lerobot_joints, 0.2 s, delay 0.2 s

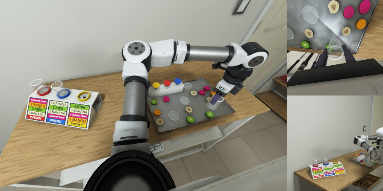R joints 9 107 86 101 73 89 48, 481 -442 93, 1 -2 -100, 36 -93 2, 47. Torso joints 566. Base. Head -15 49. Camera 245 -20 505, 63 -17 -75, -26 -97 0
{"j1.pos": 9.1, "j2.pos": 107.1, "j3.pos": 86.5, "j4.pos": 100.7, "j5.pos": 73.3, "j6.pos": 89.5, "j7.pos": 48.3, "grip.pos": 42, "t1.pos": 566.4, "forward.pos": 0.0, "left.pos": 0.0, "turn_left.pos": 0.0, "pan.pos": -15.2, "tilt.pos": 48.9}

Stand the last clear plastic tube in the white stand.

{"j1.pos": -8.1, "j2.pos": 108.3, "j3.pos": 79.5, "j4.pos": 112.4, "j5.pos": 69.6, "j6.pos": 91.8, "j7.pos": 52.4, "grip.pos": 39, "t1.pos": 566.4, "forward.pos": 0.0, "left.pos": 0.0, "turn_left.pos": 0.0, "pan.pos": -15.2, "tilt.pos": 48.9}
